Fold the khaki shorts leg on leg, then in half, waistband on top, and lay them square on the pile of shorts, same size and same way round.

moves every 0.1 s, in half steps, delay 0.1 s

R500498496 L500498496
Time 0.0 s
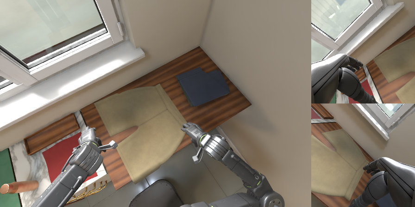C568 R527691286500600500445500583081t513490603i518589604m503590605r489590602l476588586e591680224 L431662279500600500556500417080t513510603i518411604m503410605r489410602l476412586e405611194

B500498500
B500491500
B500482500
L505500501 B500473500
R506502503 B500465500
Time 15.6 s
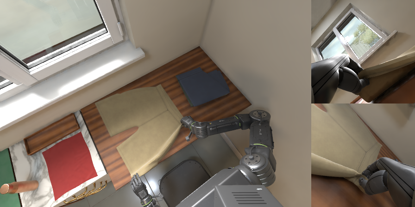C568 R530756317500600500445500583000t516546598i516555606m504547603r489546602l477548592e618706308 L457751243455547576524588460000t513464603i517452606m503453605r489459602l477457592e468714137

R490476515 L478450538482500490500
R490476518 L477450539482500490500
R490476518 L477448544482500490500
R489476520 L475446545482502490500
R487476521 L476444549481502488500
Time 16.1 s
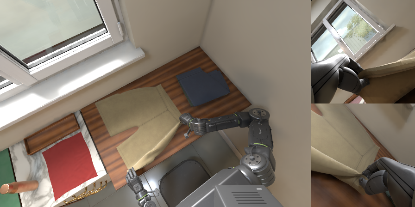C568 R527751320500600500445500583000t516546598i516555606m504547603r489546602l477548592e617705309 L452742251459560569531580449000t513464603i517452606m503453605r489459602l477457592e467712137

R487476521 L474444550480502489500
R486476520 L474446550480500489500
R487476521 L474448550479500487500
R487476521e488486514 L475446547480500489500
R489474520e487482517 L476446546480502489500
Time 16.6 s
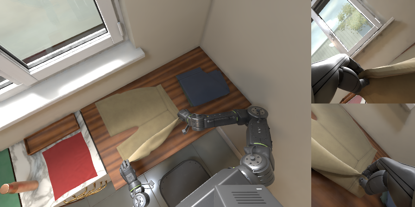C568 R524747325500600500444500583000t516546598i516555606m504547603r489546602l477548592e614703312 L446732261464572560537570439000t513464603i517452606m503453605r489459602l477457592e455712145

R489474520e488478519 L475448545481502491500
R491476519e487478517 L475448545482502490500
R491478519e489478516 L476448542485500490500
R490478518e489478516 L476450542485500490500
R490478518e490480515 L477452539486500492500
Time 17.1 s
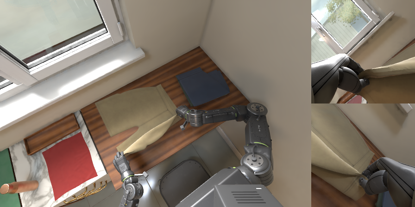C568 R522742329500600500445500583000t516546598i516555606m504547603r489546602l477548592e612699315 L441722270470581551542559431000t513464603i517452606m503453605r489459602l477457592e441709158

R490478518e488480514 L478454538486500492500
R491480517e489480513 L479454535486500492500
R492482514e489478513 L481456534489500493500
R492484514e491480512 L482460532489502493500
R494484513e493480511 L484464528490502494500
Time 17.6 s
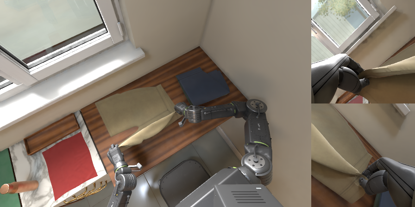C568 R520738333500600500444500583000t516546598i516555606m504547603r489546602l477548592e609695318 L436713278475587542545549425000t513464603i517452606m503453605r489459602l477457592e434707171

R494484513e490480511 L485466525490500494500
R494486510e492480510 L485470523492500495500
R495490508e493484509 L490476518494500497500
hold
L498492504
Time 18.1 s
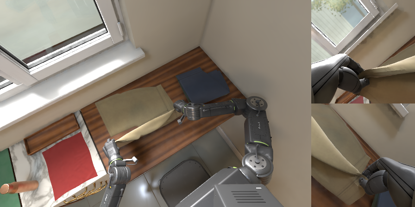C568 R518736335500600500444500583000t516546598i516555606m504547603r489546602l477548592e608691320 L433708283478591537546542422000t513464603i517452606m503453605r489459602l477457592e431706180

hold
R502498499
hold
hold
hold
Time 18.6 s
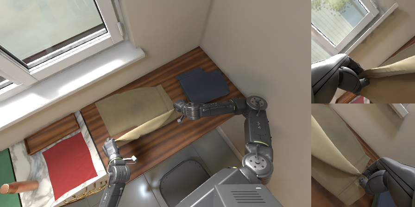C568 R518736336500600500444500583000t516546598i516555606m504547603r489546602l477548592e608691320 L433707283478591536546542422000t513464603i517452606m503453605r489459602l477457592e431706182

R503498498 L502498496
L502496496
hold
hold
hold
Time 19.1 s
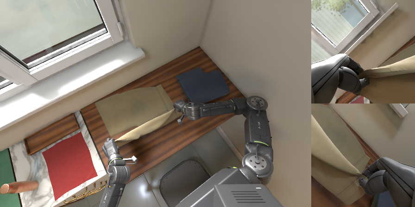C568 R518735336500600500444500583000t516546598i516555606m504547603r489546602l477548592e608691320 L433707283478591536546542422000t513464603i517452606m503453605r489459602l477457592e431706182

hold
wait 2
B505499500
B515499500
B528499500
B540498500
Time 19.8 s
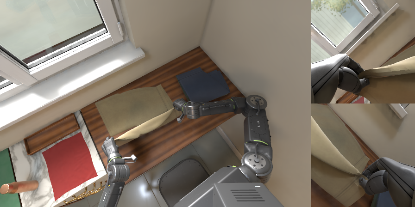C568 R517735338500600501444499583000t516546598i516555606m504547603r489546602l477548592e607691322 L432706285478590537546543422000t513464603i517452606m503453605r489459602l477457592e429706184

B547498501
B549498501
B545499501
B538499500
B527499500
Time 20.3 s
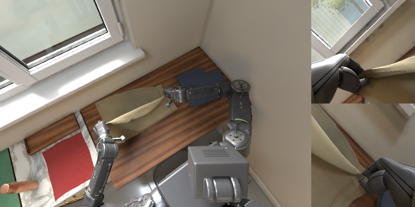C568 R503736360500600500444500583000t516546598i516555606m504547603r489546602l477548592e594691342 L418707307479591536546542422000t513464603i517452606m503453605r489459602l477457592e417706204

B514499500
hold
hold
hold
R498500501
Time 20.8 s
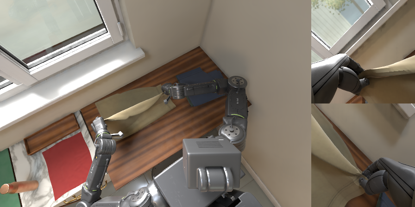C568 R501735363500600501444500583000t516546598i516555606m504547603r489546602l477548592e591690349 L416706310478591536546542422000t513464603i517452606m503453605r489459602l477457592e413706210

hold
hold
hold
hold
hold
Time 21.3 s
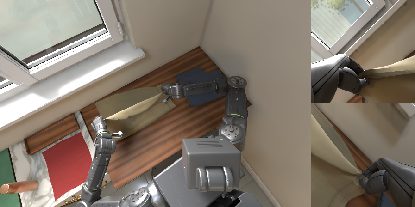C568 R501735364500600500444500583000t516546598i516555606m504547603r489546602l477548592e590691349 L415707311478591536546542422000t513464603i517452606m503453605r489459602l477457592e413706210

hold
hold
hold
hold
hold
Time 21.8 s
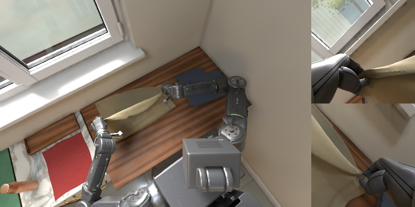C568 R501735364500600500444500583000t516546598i516555606m504547603r489546602l477548592e590691349 L415707311478591536546542422000t513464603i517452606m503453605r489459602l477457592e413706210

hold
hold
hold
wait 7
R501502502 L499504505499500498500
R499506505497500499500 L494512513497500499500
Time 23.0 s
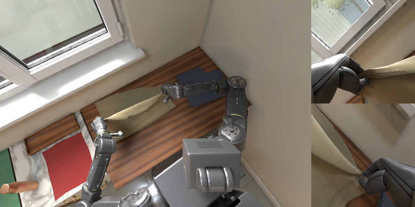C568 R501735364500600500444500583000t516546598i516555606m504547603r489546602l477548592e590691349 L415707311478591536546542422000t513464603i517452606m503453605r489459602l477457592e413706210

R497508506496500498500 L491518519496500498500
R496510509495500496500 L488522523494500497500
R494510510495500496500 L486524527494500497500
R495512512494500497500 L485526530494500497500
R494514513494500497500 L483528531494500497500
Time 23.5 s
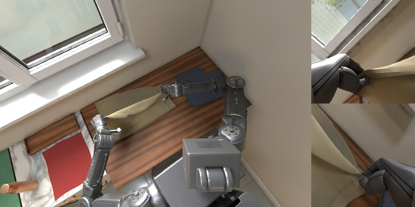C568 R500737366502600497444504583000t516546598i516555606m504547603r489546602l477548592e589691349 L413711316480592533547538421000t513464603i517452606m503453605r489459602l477457592e414707214

R495516515494500497500 L483532533492500495500
R495516515494500497500 L481532534492500495500
R495516515494500497500 L480536537492500495500
R495516515492500495500 L479538540492500495500
R493518516492500495500 L479538543492500495500
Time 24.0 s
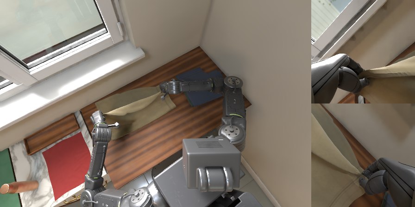C568 R498741369505600492444509583000t516546598i516555606m504547603r489546602l477548592e586692349 L409718323483595528548532419000t513464603i517452606m503453605r489459602l477457592e415710220

R493518516492502495500 L479540543490500494500
R493518516492502495500 L477542544490500494500
R493518516492502495500 L477542544490500494500
R495518515491500493500 L477542544490500494500
R495518515491500493500 L477544544490500494500
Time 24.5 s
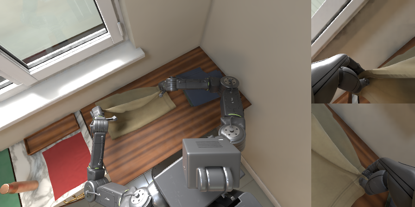C568 R497745372509599487446516582000t516546598i516555606m504547603r489546602l477548592e582693350 L404727332488597521549524416000t513464603i517452606m503453605r489459602l477457592e417711229

R495518515491500493500 L475544545492500495500
R495518515492500495500 L477544544492500495500
R494518513492500495500 L476544542494500497500
R494516513492500495500 L478544541494500497500
R494516513491500493500 L478542541494500497500
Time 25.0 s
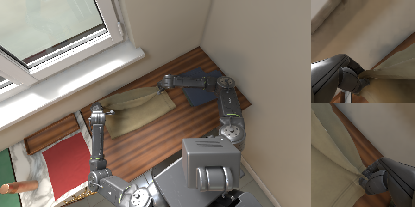C568 R496749375513597481446523581000t516546598i516555606m504547603r489546602l477548592e578694350 L399737341492599515550517415000t513464603i517452606m503453605r489459602l477457592e419712239

R495516512490500494500 L478542541494500497500
R495516512492500495500 L478538538494500497500
R496514509492500495500e477496504 L480538537494500497500
R496514509492500495500e474492506 L481536534494500497500
R496512509492500495500e476488507 L482534532
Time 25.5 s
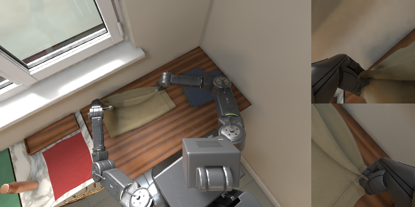C568 R494752377517595474447531579000t516546598i516555606m504547603r489546602l477548592e574695351 L394745349495599509550511414000t513464603i517452606m503453605r489459602l477457592e422710250

R496510509494500497500e478490506 L482532529496498498500
R497510506495500496500e479494503 L484528528496498498500
R497508506495500496500 L486526524496500498500
R499508505 L487524521496500498500
R498506504496500498500 L490522518
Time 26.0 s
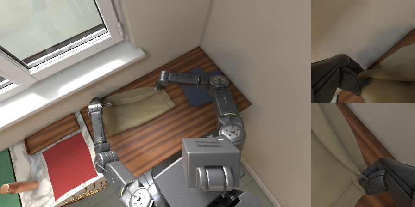C568 R494755379520593470448536578000t516546598i516555606m504547603r489546602l477548592e570693352 L391752355497600506551507414000t514464603i517452606m503453605r489459602l477457592e426707260

R498504501 L494514513497500499500
R500502500 L499506505498500501500
hold
L501498497
hold
hold
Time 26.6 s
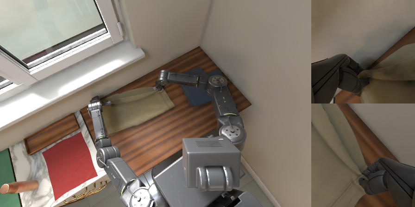C568 R493756380521593469448537577000t516546598i516555606m504547603r489546602l477548592e568693352 L390755357497600504551505414000t514464603i517452606m503453605r489459602l477457592e429704265

hold
hold
R501498497 L500498496
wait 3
R499498498t501516490
R498498501t501514491i501478492m500495498 Lt503477488i499518492m501507497r500499500l500498500
R497498502501500502500t500508496i501482494m500497499r500501500l500501500 L501496495503500501500t500492497i500508497m500502499r500495500l500495500
R497498502504500502500t497493503i500491498m500502501r500504500l500505500 Lt498505501i498500499m500499500r500493500l500493500
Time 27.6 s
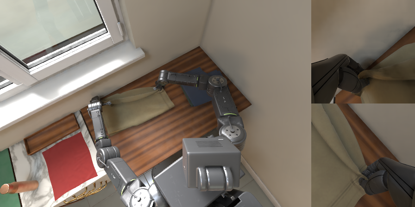C568 R493756380521593469448537577000t517546599i518555606m503547603r489546602l477548592e568693352 L389755357497600504551505414000t515464603i520452606m503453605r489458602l477457592e428704265

R498498504t495482505i498497499m500507502r500507500l500507500 L503496494504500502500t498508501i495496499m500497500r501492500l500492500
R496498505504500502500t495481506m500506502r500505500l500505500 Lt499508501i497498499m500498500r500496500l500495500
R497498506504500502500t496478503i499503499m500509501r500507500l500507500 Lt499508501i499495500m500495500r500495500l500494500
R495496508504500502500t498491501i500502500m500503500r500502500l500502500 L504498495503500501500t500504500m500497500
R493496509504500502500t500493500i500507500m500506500r500507500l500506500 L503498494504500502500t500504500i501495500m500495500r500494500l500495500
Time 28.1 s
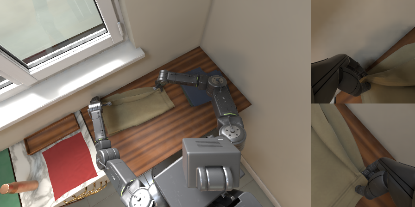C568 R492756381519594471448535578015t513526604i518553605m503553605r489553602l477555592e568693352 L390754357496600506551507414011t512473604i517449605m503449605r489450602l477447592e428706263

R493496509504500502500t501500500i500503500m500502500r500503500l500503500 L503496494i501497500m500497500r500497500
R492496510505500504500t501494500i500508500m500507500r500508500l500508500 L503496494504500502500t500504500i500496500m500495500r500495500l500495500
R491494512506500503500t500498500i500502500m500502500r500502500l500503500 L505494492505500501500m500497500r500497500l500497500
R490492515509500507500t500493500i500507500m500507500r500506500l500507500 L505488492506500503500t500503500i500497500m500497500r500497500l500497500
R487490517511500507500t500498500i500502500m500502500r500502500l500502500 L505480492508500505500t500503500i500497500m500498500r500497500l500498500
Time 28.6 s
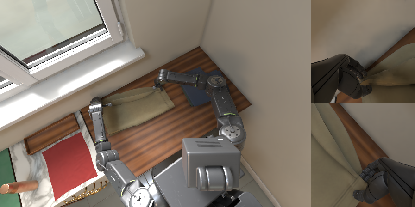C568 R491755384518595474447532579030t513518604i518561605m503561605r489561602l477563592e567693352 L390754356495600509550510414023t512478604i517443605m503443605r489442602l477440592e427707261

R486486520511500507500t500493500i500507500m500507500r500507500l500505500 L505470492508500505500m500498500l500498500
R485482523513500506500t500498500i500502500m500502500r500502500l500502500 L505462492510500506500t501502500i500498500m500498500r500498500l500498500
R486478520514500508500t500493500i500506500m500507500r500507500l500507500 L504456491510500506500
R490476515512500509500t500498500i500502500m500502500r500502500l500502500 L506454490510500506500t500503500i500498500m500498500r500498500l500498500
R494474510512500509500t500495500i500505500m500505500r500505500l501502500 L507454489509500504500l500498500
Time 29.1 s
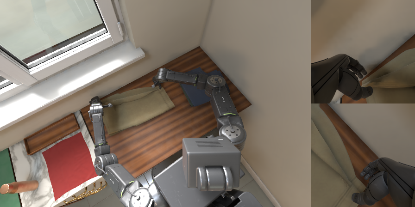C568 R487753388513597481446523581043t513512604i518567605m503567605r489568602l477570592e566693352 L391748355491599514550517415029t513481604i517440605m503440605r489439602l477438592e425709256

R500472504512500509500l501502500 L509456488506500503500t500503500i500497500m500497500r500497500l500497500e483494480
R503470501511500507500l500502500 L513458483505500501500e483496480
R505468497511500507500l500502500 L515460477504500502500t500503500i500497500m500497500r500497500l500497500
R507466496511500507500 L517462474504500502500
R509464495511500507500 L519466470t500502500i500498500m500498500r500498500l500498500
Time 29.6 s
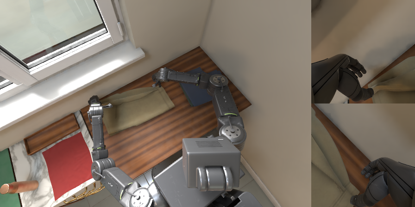C568 R487747390507599489445513582052t512507604i518572605m503572605r489572602l477574592e569692352 L392740353489598519550522416036t513485604i518436605m503436605r489436602l477434592e422709251

R511464496510500506500 L521468469503500501500
R511464496510500506500e523482503 L521468469503500501500t500502500i500498500m500498500r500498500l500498500
R513464495508500505500 L521470469
R512466493508500505500 L519474470503500501500t500502500
R512470493508500505500 L519476473m500499500
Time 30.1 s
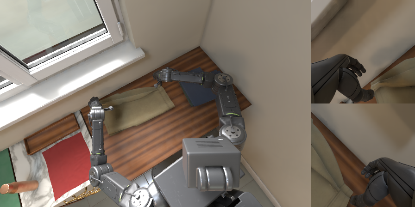C568 R489740390503600496445504583053t512507604i518572605m503572605r489572602l477574592e574689353 L396733347487597521549525417042t512488604i518433605m503433605r489433602l477431592e420710244

R512472493 L517480474
R509480495504500502500 L513484483
hold
L504496495
R501498497
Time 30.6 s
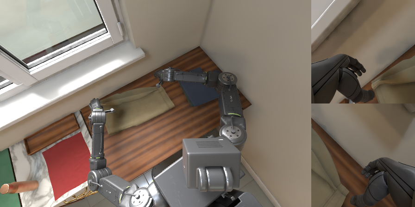C568 R491736389500600500445500583053t512507604i518572605m503572605r489572602l477574592e578687353 L399729343487597522549526417043t512489604i518433605m503432605r489433602l477431592e419711240

L501498497501500502500
L501498497
hold
hold
Lt504498501i500496500
Lt524487499i501484499m500490502r500496501l500499500
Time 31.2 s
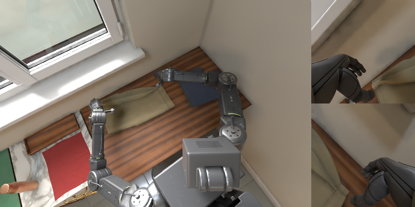C568 R491736389500600500445500583053t512507604i518572605m503572605r489572602l477574592e578687353 L399729343487597522549526417043t512489604i518433605m503432605r489433602l477431592e419711240

Lt542467489i503467492m500468499r499484500l498493498
Lt541450474i504456480m500452489r498465494l495483494
Lt517443463i504466479m501455481r497456483l492476488
Lt493454468i502482486m501472482r497465481l493476484
Lt487474481i501493493m500489491l495484486
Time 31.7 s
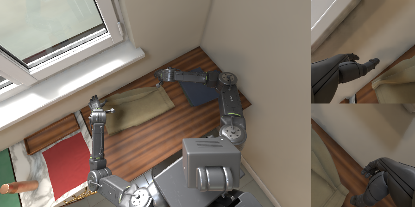C568 R490736389500600500445500583053t512507604i518572605m503572605r489572602l477574592e578687353 L399729343487597522549526417041t562440581i521387589m503384597r487397597l472414586e419711240

Li500497497m500495495r499493493l498492492
Lt494496499l499496496
Rt504502501i500503500
Rt526516499i501513498m500510501r500504500
Rt543536489i503533490m500524501r499514500l498505498 Lt498499500
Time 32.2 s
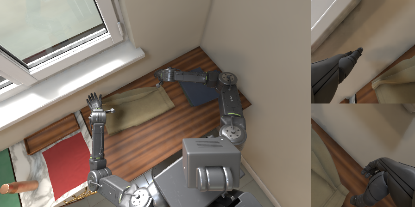C568 R490736389500600500445500583053t513507605i518573605m503572605r489572602l477574592e578687353 L399729343487597522549526417025t548413563i522380582m504371586r485378582l467396571e419711240

Rt541553473i504540481m500541491r498530494l494513494 Lt497499500
Rt515560462m501540484r497540483l491523486
Rt490549467i502514489m501529482r497533480l492521484 Lt499500500
Rt487526481i501505495 Lt502500500
Rt493508494i501503496m500507493
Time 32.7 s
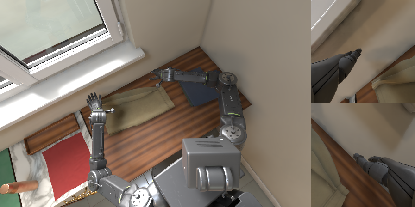C568 R490736389500600500445500583030t559577568i522616586m504622592r486615588l469596580e578687353 L399729343487597522549526417024t545412563i522380582m504371586r485378582l467396571e419711240

Rt494503500i500504496l499504496
R497500490501500502500i500503496 L503502494500502500500t501500500
R488502475 L510510485499504498500t500500499
R477506458504500502500i500502497 L516518476497508499500
R472510445506500503500 L521524469496510498500t499500500
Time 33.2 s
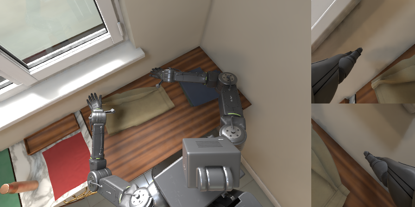C568 R490736388500600500445500583024t547587563i522618584m504629586r485621582l466603572e578688353 L400730342487597522549526417025t548413562i522380582m504371586r485378582l467396571e419711239

R466514434508500505500t501500500 L523530464496512498500t499500500
R462520427508500505500 L525536460496512498500
R459524422508500505500 L528540460496514498500
R457530419508500505500 L528546460495516499500
R455534415509500507500t499501500e457534490 L529550462495516499500t499499500
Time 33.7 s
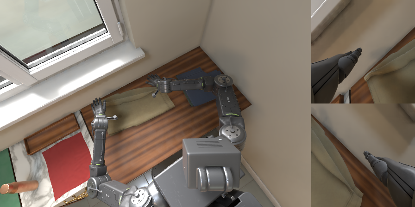C568 R483739375497600505445494583024t548587562i522618584m504629586r485621582l466603572e574692352 L404736336490597521542523412025t546413562i522380582m504371586r485378582l467396571e418713232

R454538413509500507500 L530554464495516499500
R454542413509500507500 L529558467494518497500t500499500
R456546412509500507500 L527560470495518496500
R457548414509500507500 L524560474495516496500
R459550418508500505500 L522560478496512498500
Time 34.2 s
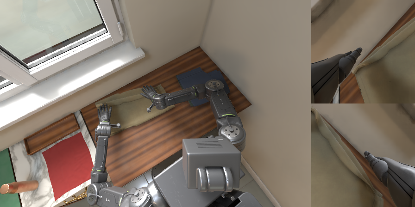C568 R474747358493599511445487583024t547587562i522618584m504629586r485621582l466603572e565701349 L410748329493598518532519407024t547412562i522380582m504371586r485378582l467396571e419715224

R459552422e446542471 L521562481
R461554426504500502500e443538471 L519562484
R465556432e449532472 L517558490500502500500
R471554443e456528472 L515552494
R476548463 L511544503
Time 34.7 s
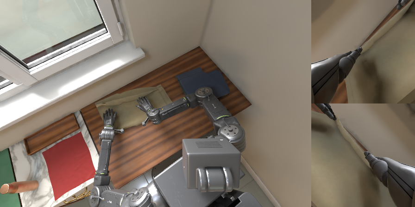C568 R465758343491598515446483582024t547587562i522618584m504629586r485621582l466603572e554709343 L414760325495598517527518405024t547413562i522380582m504371586r485378582l467396571e422719221

R477542485 L505534513
R481532507 L499522519
R486520515 L495510519
R490508518 L494502517
R491500519 L493500516
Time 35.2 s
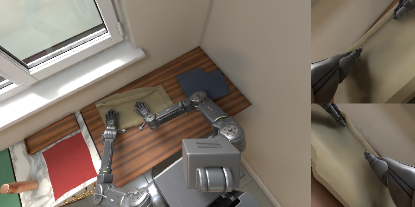C568 R460766340491598515446483582024t547587562i522618584m504629586r485621582l466603572e549713339 L415767328496598517526517405024t547413562i522380582m504371586r485378582l467396571e424721223

R492498521 L494498517
R489498525 L493498520
R488498528 L493498523
R488498530 L493498523
R487498533 L491498524
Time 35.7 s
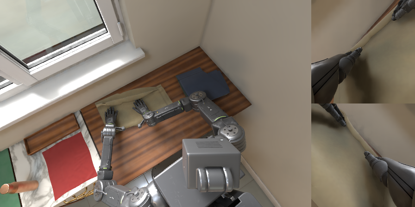C568 R458767344491599514446483582024t547587562i522618584m504629586r485621582l466603572e547712339 L413767332496598517526517405024t547413562i522380582m504371586r485378582l467396571e424721227

R485498534 L492496526
R485498537 L490498527
R485498537e484486505 L488498528
R485498537 L488498528
R483498538 L488498528
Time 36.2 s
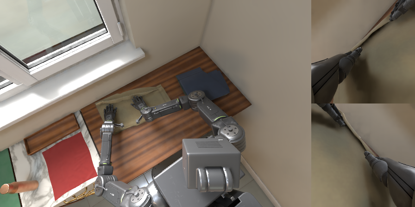C568 R455767352491598514446483582024t547587562i522618584m504629586r485621582l466603572e545710339 L410767337496598517526517405024t547413562i522380582m504371586r485378582l467396571e425720233

R483498538 L489496529
R483498538 L489498529
R485498537 L489496529
R485498537 L490498527
R485496537 L490498527
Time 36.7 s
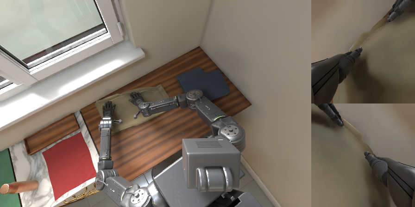C568 R451767359491599514446483582024t547587562i522618584m504629586r485621582l466603572e542708340 L408767343496598517526517405024t547413562i522380582m504371586r485378582l467396571e425719240

R485496534 L489498525
R486498531 L490496527
R488498530 L491496524
R488498528 L493498523
R490498527 L492498518
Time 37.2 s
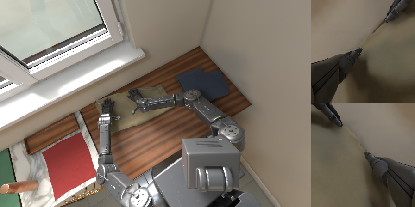C568 R447767366490599514446483582024t547587562i522618584m504629586r485621582l466603572e538707339 L405767349496598517526517405024t547413562i522380582m504371586r485378582l467396571e426717246

R490498522 L494498517
R492498521 L495496515
R495490515 L497492511
R499474510e494482510 L499480505
R503458505 L503466501
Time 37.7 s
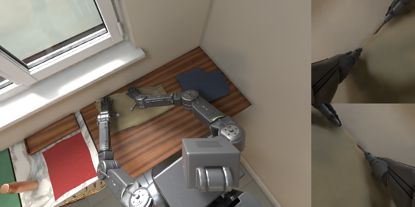C568 R445766371490598514446483582024t547587562i522618584m504629586r485621582l466603572e535706338 L404767352496598517526517405024t547413562i522380582m504371586r485378582l467396571e427715250

R508448505 L504454495e483486494
R516442504 L507448491
R525440504 L509446488
R539440503 L516446484
R552442502 L520446479
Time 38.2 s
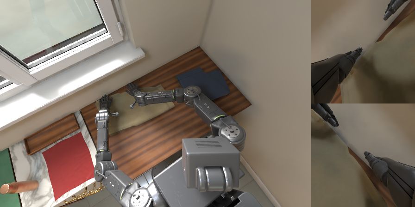C568 R446757373490598515446482582024t547587562i522618584m504629586r485621582l466603572e539701343 L404759352495598517526518405024t547413562i522380582m504371586r485378582l467396571e424713248

R564450499 L526448473
R572456497 L528452469
R572466497 L528456469
R571474498e567484519 L527464470
R556484497 L521474476
